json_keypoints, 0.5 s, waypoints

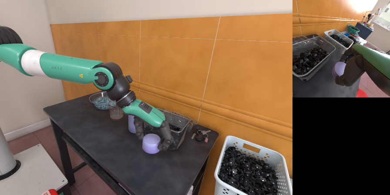R 750 389 92, -2 14 -99, 96 29 2, 56, tips 21 18 153, 30 95 155, 5 94 154. Camera 980 58 428, -57 72 -40, 77 63 3
{"arm": {"points": [752.1, 372.0, 210.6, 713.2, 378.0, 91.0, 785.8, 400.2, 92.7], "thumb": [21.3, 18.3, 153.1], "index": [30.2, 94.9, 154.5], "middle": [5.1, 94.3, 154.2]}}

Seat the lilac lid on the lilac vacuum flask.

{"arm": {"points": [715.1, 401.4, 277.3, 688.7, 387.4, 157.1, 730.8, 431.7, 158.3], "thumb": [23.5, 50.0, 146.4], "index": [29.0, 73.5, 149.8], "middle": [5.6, 83.1, 151.5]}}
